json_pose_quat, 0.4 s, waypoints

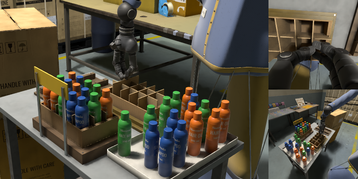R 612 246 142, 0 0 -100, 50 -87 0, 0, tips 0 -6 175, 15 6 177, -15 7 177. Base. Camera 917 1640 706, -22 -89 -40, -97 23 3
{"arm": {"position": [0.612, 0.246, 0.142], "rotation": [0.002, 0.966, 0.258, -0.001], "gripper": 0.000, "thumb": [0.000, -0.006, 0.175], "index": [0.015, 0.006, 0.177], "middle": [-0.015, 0.007, 0.177]}, "base": [0.000, 0.000, 0.000]}

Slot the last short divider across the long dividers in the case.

{"arm": {"position": [0.612, 0.246, 0.121], "rotation": [0.002, 0.966, 0.258, 0.000], "thumb": [0.000, 0.004, 0.171], "index": [0.015, -0.001, 0.174], "middle": [-0.015, -0.001, 0.174]}}
